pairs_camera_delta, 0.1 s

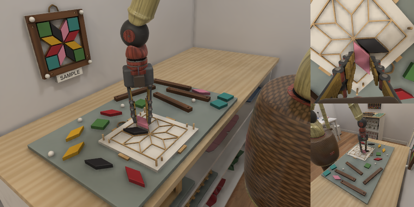R -47 44 794, 4 88 47, -99 10 -11, 32. Base. Camera 477, -4 -89 -46

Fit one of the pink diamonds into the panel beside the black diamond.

position x=+0 y=+2 z=+1 rotation rx=+0.0 ry=-0.2 rz=-0.1 grip=-32 | base forward=+0 left=+0 turn_left=+0.0
